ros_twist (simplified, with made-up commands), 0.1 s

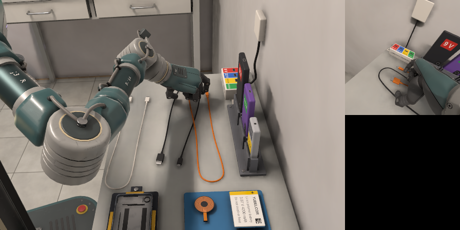R 525 -140 17, 18 27 -95, 96 -27 10, 39, tips 15 10 115, 15 84 116, 6 43 74, -10 40 66, -22 39 59. Base. Camera 253 -897 597, 22 75 -63, 94 -33 -6

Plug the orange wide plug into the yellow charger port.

twist: {linear: {x: -0.002, y: 0.011, z: -0.001}, angular: {x: 0.12, y: 0.07, z: 0.00}}
gripper: {position: 0.023}
thumb: {thumb_x: 0.006, thumb_y: 0.033, thumb_z: -0.007}
index: {index_x: 0.006, index_y: -0.033, index_z: -0.003}
middle: {middle_x: 0.000, middle_y: 0.000, middle_z: 0.000}
ring: {ring_x: 0.000, ring_y: 0.000, ring_z: 0.000}
little: {little_x: 0.000, little_y: 0.000, little_z: 0.000}
cmd_vel: {linear: {x: 0.000, y: 0.000}, angular: {z: 0.00}}
